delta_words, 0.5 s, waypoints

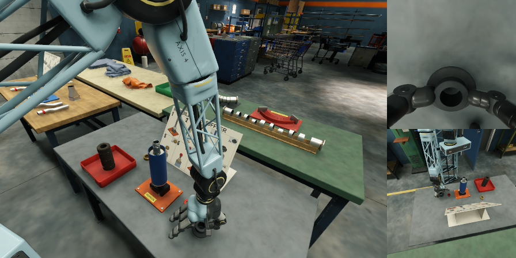R 58 671 364, -1 100 0, -100 -1 -2, 38, tips 0 -33 158, 30 107 171, 0 29 159, -30 109 170. Base. Camera 702, 2 54 84, 100 -4 0

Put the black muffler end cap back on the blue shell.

R left 30 up 105 away 13 close 15t500515495i500491504m500477490r500494503 B500500500
